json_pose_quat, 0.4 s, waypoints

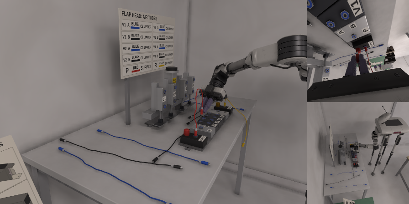R 650 275 983, 17 66 -73, -97 24 -1, 11. Base. Camera 342 1201 1300, 51 -81 -28, -85 -53 1
{"arm": {"position": [0.650, 0.275, 0.983], "rotation": [0.292, -0.573, 0.732, 0.224], "gripper": 0.011}, "base": [0.000, 0.000, 0.000]}

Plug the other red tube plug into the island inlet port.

{"arm": {"position": [0.650, 0.271, 0.955], "rotation": [0.293, -0.572, 0.733, 0.223], "gripper": 0.000}}
